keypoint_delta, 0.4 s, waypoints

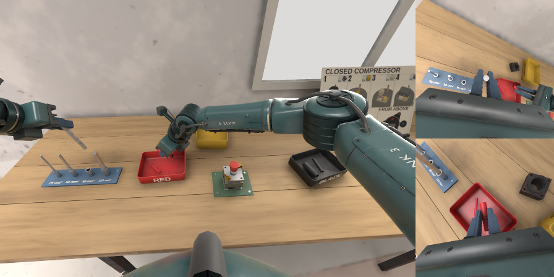R -149 442 423, -50 83 24, 45 2 89, 14. L -393 298 385, 10 71 70, 97 -24 10, 10. Base. Head 0 42. Camera 524, 0 67 74, 100 0 0

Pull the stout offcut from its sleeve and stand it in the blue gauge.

R500500500506500512494500488 L501561501456508499473494502 B500500500
